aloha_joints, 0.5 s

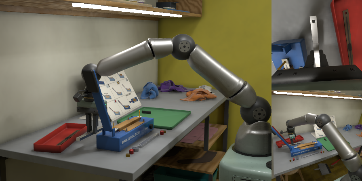R joints -22 44 7 68 -6 68 -61, 615 280 60, 0 0 -100, 100 0 0, 15. Torso joints 388. Camera -116 1472 452, 41 -90 -17, -91 -42 1
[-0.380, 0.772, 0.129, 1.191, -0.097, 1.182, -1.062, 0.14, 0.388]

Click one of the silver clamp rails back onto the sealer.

[-0.219, 0.524, 0.136, 1.517, -0.075, 1.106, -1.200, 0.00, 0.387]
